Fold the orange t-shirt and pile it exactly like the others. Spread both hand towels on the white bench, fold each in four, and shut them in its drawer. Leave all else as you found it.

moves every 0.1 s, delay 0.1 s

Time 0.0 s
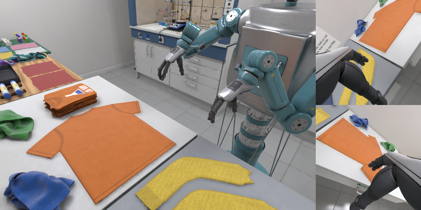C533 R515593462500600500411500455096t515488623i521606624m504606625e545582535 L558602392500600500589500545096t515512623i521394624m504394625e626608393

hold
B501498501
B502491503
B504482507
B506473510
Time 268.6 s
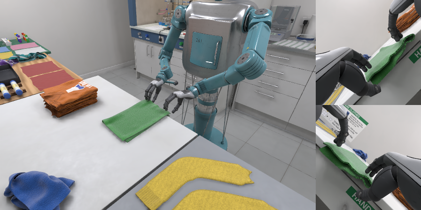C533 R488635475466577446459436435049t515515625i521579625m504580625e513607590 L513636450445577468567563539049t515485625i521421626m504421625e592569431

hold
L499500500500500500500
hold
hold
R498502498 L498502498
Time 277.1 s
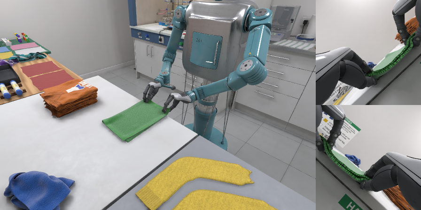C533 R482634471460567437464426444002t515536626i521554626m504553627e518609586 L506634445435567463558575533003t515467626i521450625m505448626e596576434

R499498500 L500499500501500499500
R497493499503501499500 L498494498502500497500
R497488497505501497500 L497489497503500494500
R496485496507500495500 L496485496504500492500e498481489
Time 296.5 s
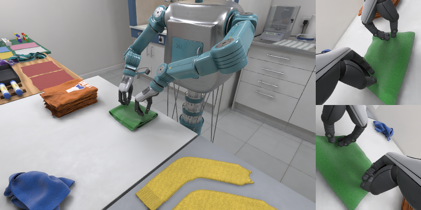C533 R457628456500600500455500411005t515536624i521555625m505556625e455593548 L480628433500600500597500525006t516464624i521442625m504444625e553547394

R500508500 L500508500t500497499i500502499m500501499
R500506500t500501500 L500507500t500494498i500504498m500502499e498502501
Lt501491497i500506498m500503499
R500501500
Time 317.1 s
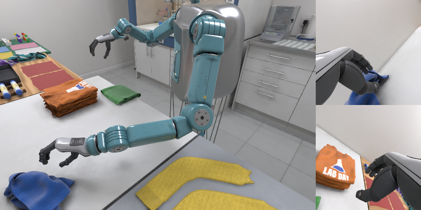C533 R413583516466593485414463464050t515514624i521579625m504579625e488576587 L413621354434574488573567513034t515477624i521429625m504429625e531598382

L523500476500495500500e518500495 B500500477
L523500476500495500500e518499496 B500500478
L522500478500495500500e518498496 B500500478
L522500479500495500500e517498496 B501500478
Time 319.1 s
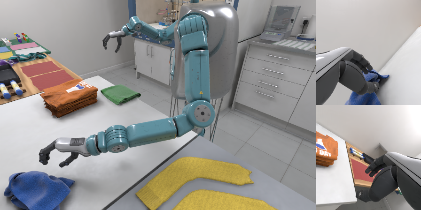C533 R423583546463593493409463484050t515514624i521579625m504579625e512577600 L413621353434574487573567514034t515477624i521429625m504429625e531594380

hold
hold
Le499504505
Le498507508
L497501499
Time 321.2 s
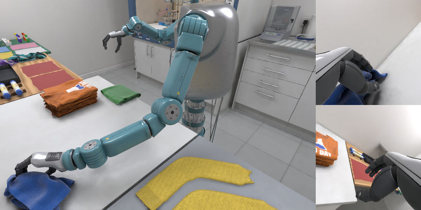C533 R423583546463593493409463484050t515514624i521579625m504579625e512576599 L395630347434574488573567513034t515477624i521429625m504429625e505595389

L500500500
hold
L499500500t500504500i500496500m500496500
L498500501
L496500501
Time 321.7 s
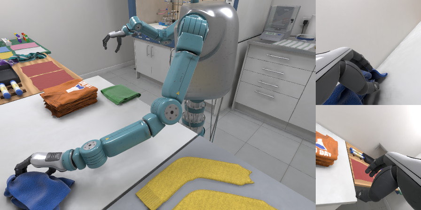C533 R423583546463593493409463484050t515514624i521579625m504579625e512576600 L395630347434574488573567513037t515479624i521427625m504427625e504595389

L494500501
L492500501
L491500501
L491500501
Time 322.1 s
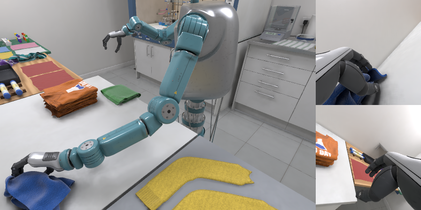C533 R423583546463593493409463484050t515514624i521579625m504579625e512576600 L392630347434574488573567513041t515481624i521425625m504425625e502595389

L491500499
L491500497
L491500496
L492501497
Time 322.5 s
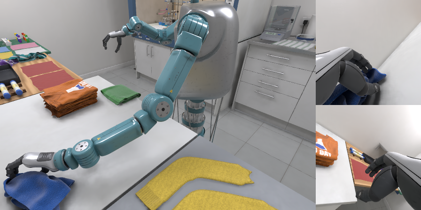C533 R423583546463593493409463484050t515514624i521579625m504579625e512576600 L389630347434574488573567513041t515481624i521425625m504425625e496592390

L493501497
L494500496
L495500496
L496500497
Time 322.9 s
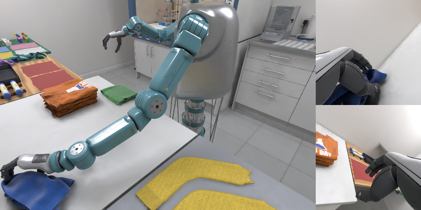C533 R423583546463593493409463484050t515514624i521579625m504579625e512576600 L386630345434574488573567513041t515481624i521425625m504425625e491589391

hold
hold
hold
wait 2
L499499500500500501500t500504500i500496500m500496500
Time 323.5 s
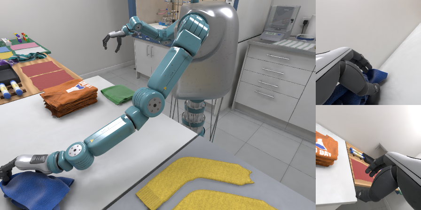C533 R423583546463593493409463484050t515514624i521579625m504579625e512576599 L385630345434574488573567513041t515481624i521425625m504425625e489587390

L499498500500500503500t500510500i500490500m500490500
L499497500500500504500t500515500i500485500m500486500
L499497500499500503500t500513500i500488500m500488500
L499499500499500503500t500512500i500493500
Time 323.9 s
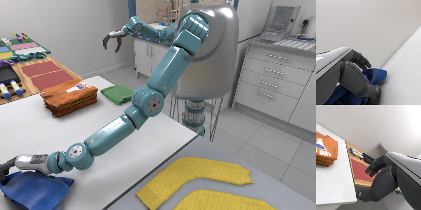C533 R423583546463593493409463484050t515514624i521579625m504579625e512576600 L384629345432572488571569513057t515488624i521416625m504416625e488587391

L499500500499500503500t500510500
L499500501499500503500t500510499
L499500501500500502500t499509499
L500501501500500502500t499508499
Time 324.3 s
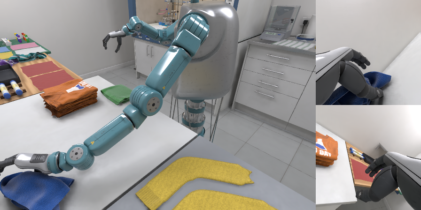C533 R423583546463593493409463484050t515514624i521579625m504579625e512576599 L384628344428569487567573512072t516496625i521409625m504409625e486586391

L500500501499500503500t500508499
L499500501499500503500
L499499500499500503500t500506499
hold
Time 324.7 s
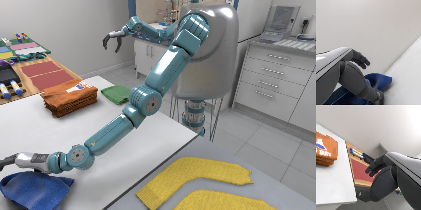C533 R423583546463593493409463484050t515514624i521579625m504579625e512577599 L383627345426566486565575512076t515500624i521409625m504409625e485586392

L500501500500500501500t500503500
Lt499501500
hold
Lt499500500
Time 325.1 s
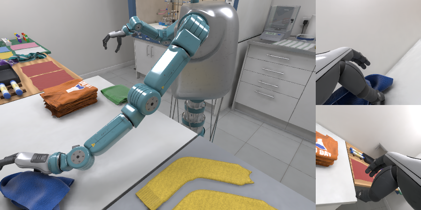C533 R423583546463593493409463484050t515514624i521579625m504579625e512576599 L383626344425564486563577512077t515501624i521409625m504409625e485585392

L501501501500500499500t499500500
L503499503500500497500t500499500
L504496506501500496500t500499500
L502492509501500495500t500498500
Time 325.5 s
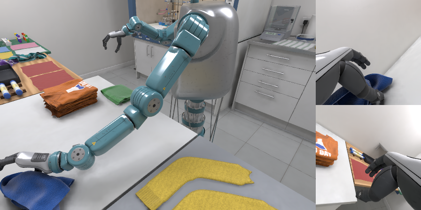C533 R423583546463593493409463484050t515514624i521579625m504579625e512577600 L384626345427567486566575512076t515500624i521409625m504409625e487587392

L499491511501500494500
L495491512501500494500
L493493511501500496500t500499500
L493495509501500497500
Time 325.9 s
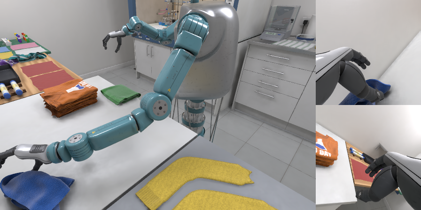C533 R423583546463593493409463484050t515514624i521579625m504579625e512576599 L383623350432573487571569513075t515499624i521409625m504409625e495591390

L495498506501501498500
L498499503
hold
hold
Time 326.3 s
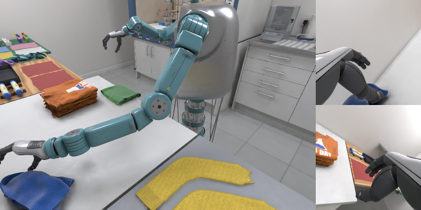C533 R423583546463593493409463484050t515514624i521579625m504579625e512576600 L382622352434574488573567513074t515498624i521409625m504409625e495589387

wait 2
L500500500498500498500t500494500i500505500m500506500e501499498
L500500500496500497500t500488500i500511500m500511500
L499500500494501496500t500488500i500512500m500512500
L499501501494501495500t500499500i500501500m500501500
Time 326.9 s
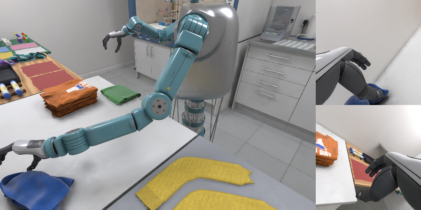C533 R423583546463593493409463484050t515514624i521579625m504579625e512576600 L382622352436575486574566511064t515493624i521414625m504414625e495589386

L499500500493501495500t500495500i500502500m500501500
L499501501492502494500t500499500i500503500m500503500
L498502501490502494500t500496500m500505500
L498503500489502493500t501500500i500501500m500501500
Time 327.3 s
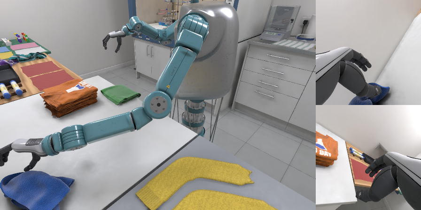C533 R423583546463593493409463484050t515514624i521579625m504579625e512576600 L381623352441578479579561503052t515486624i521420626m504419625e496587384

L498504499489502492500t500495500i500503500m500501500
L498504499489502492500t500499500i500502500m500502500
L498506500491502493500t500498500m500502500
L498505500493501495500t500495499i500505499m500504499
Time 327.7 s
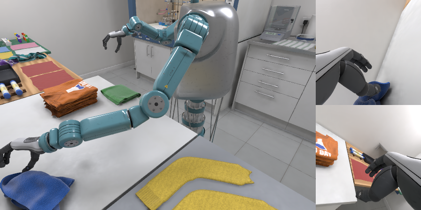C533 R423583546463593493409463484050t515514624i521579625m504579625e512576600 L381624351449580468585552491046t515484624i521423626m504422625e493587386

L497506499495501498500t500499500i499500500m500501500
L497509499i500499500
L497509498500500500500
L497509498
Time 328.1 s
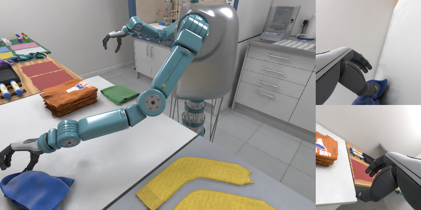C533 R423583546463593493409463484050t515514624i521579625m504579625e512576600 L380627351451579463587547486042t515482624i521425625m504424625e490586387

L497508499
L498507498
L499504498
hold
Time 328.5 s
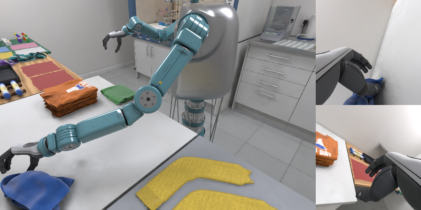C533 R423583546463593493409463484050t515514624i521579625m504579625e512577600 L379630350451579463587547487044t515483624i521424625m504424625e488583386

hold
hold
hold
L499500500500500499500t500497500i500503500m500503500
L499500500499500497500t500495500i500505500m500505500
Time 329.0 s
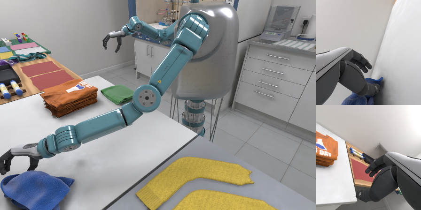C533 R423583546463593493409463484050t515514624i521579625m504579625e512577600 L379631350452579463587547487043t515483624i521424625m504424625e487582386

L500500500499500497500i500505500m500505500
L500501500500500497500t500496500i500505500m500505500
L500502500500500497500t500496500i500505500m500505500
L500501500500500497500t500496500i500505500m500505500
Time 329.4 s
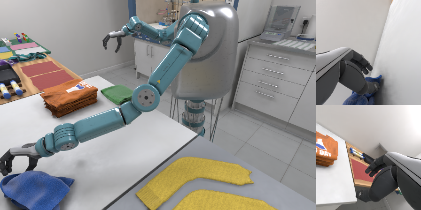C533 R423583546463593493409463484050t515514624i521579625m504579625e512577600 L379631350455581463589543486032t515478624i521430625m504430625e486582387

L500501500499500497500t500496500i500505500m500505500
L500501500499500497500t500496500i500505500m500505500
L500502500500500497500t500496500i500505500m500505500
L500502500500500497500t500495500i500505500m500505500
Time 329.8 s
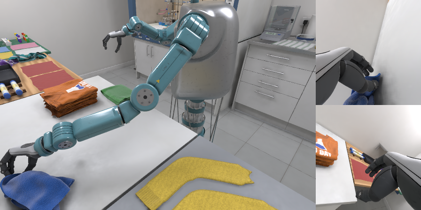C533 R423583546463593493409463484050t515514624i521579625m504579625e512576600 L379632350459583462591539486022t515473624i521436625m504437625e485582387

L501502500500500497500t500495500i500505500m500505500
L501502501499500497500t500495500i500505500m500505500
L501501500t500495500i500506500m500506500
L501502500500500499500t500495500i500506500m500506500
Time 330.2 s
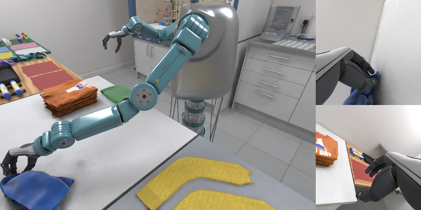C533 R423583546463593493409463484050t515514624i521579625m504579625e512576600 L379633350462584461592535486010t516467625i521442626m504443626e484581388

L504503500500500499500t500495500i500506500m500506500
L505502500t500495500i500506500m500506500
L504502499t500494500i500506499m500506500
L501500499t500492499i500506498m500505499
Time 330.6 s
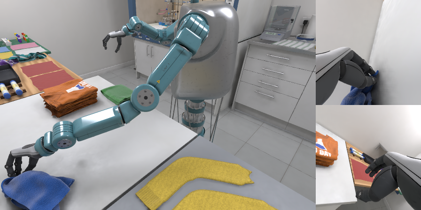C533 R423583546463593493409463484050t515514624i521579625m504579625e512577600 L381633350463584461593534486001t515465625i521447626m504449626e485582388

Lt500493498m500503498
Lt500489496i499508497m500505497
Lt500485495i498510496m500506497
hold
